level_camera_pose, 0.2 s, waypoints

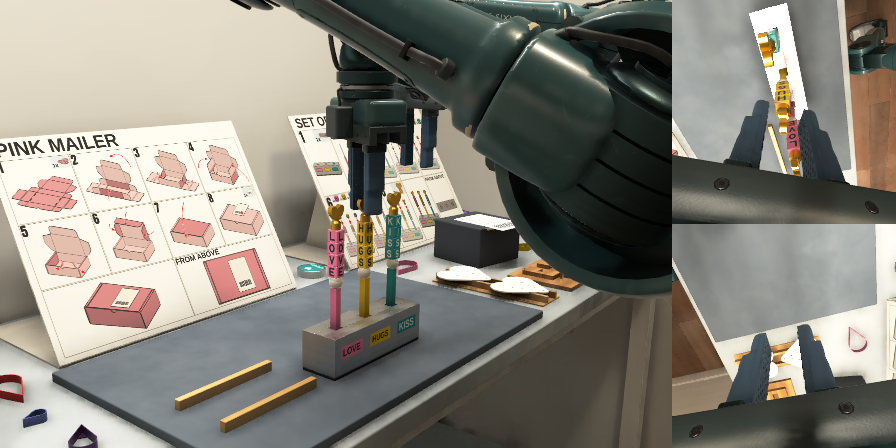R 119 142 1070, 0 100 0, -75 0 66, 25. L 36 166 854, 1 100 -1, 40 -1 -92, 27. Base. Camera 370, 0 22 98, 100 -1 0
R530536517500600500425500566025 L509542464501600499540499408027 B500500500

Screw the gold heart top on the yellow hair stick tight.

L509541464501600500544499410002
